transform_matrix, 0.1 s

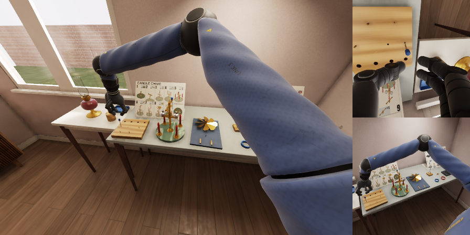R 875 299 942, 30 18 -94, 27 93 26, 23, tips 0 -24 177, 15 23 178, -15 22 178. Base. Head -7 34. Camera 145 -11 1375, 82 -10 -57, -12 -99 0
matrix: -0.913 0.271 0.304 0.875 0.333 0.926 0.178 0.299 -0.233 0.263 -0.936 0.942; gripper: 0.023; thumb: 0.000 -0.024 0.177; index: 0.015 0.023 0.178; middle: -0.015 0.022 0.178
base: 0.000 0.000 0.000
head: -0.125 0.600

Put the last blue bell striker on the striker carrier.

matrix: -0.912 0.271 0.307 0.875 0.335 0.925 0.181 0.300 -0.235 0.268 -0.934 0.939; gripper: 0.024; thumb: 0.000 -0.023 0.176
